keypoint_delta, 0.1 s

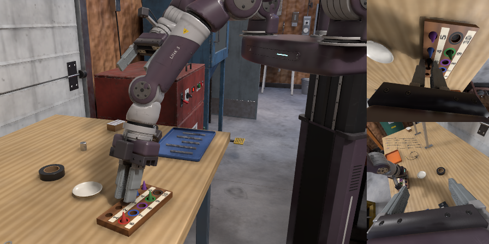R -135 127 882, -48 56 -67, -81 0 58, 94. L -122 357 591, -20 93 -30, 83 0 -56, 17. Camera 390, 0 31 95, 100 0 0

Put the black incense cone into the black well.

L500500500496501502504501497
